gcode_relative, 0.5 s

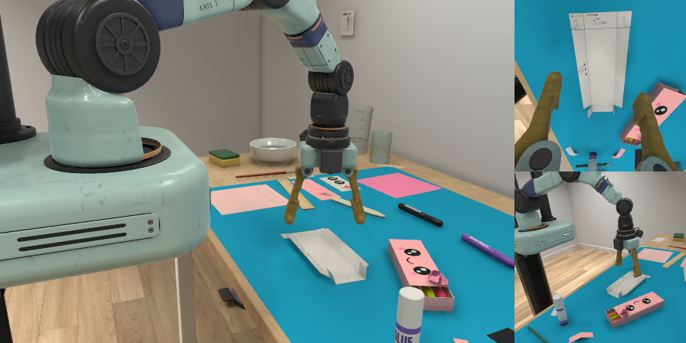R 392 158 71, -1 0 -100, 93 -36 0, 100. Camera 43 -448 353, 34 90 -29, 93 -36 0

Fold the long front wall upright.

G91 G1 X2.0 Y-1.3 Z-21.6 A0.3 B0.4 C15.4 S100.0
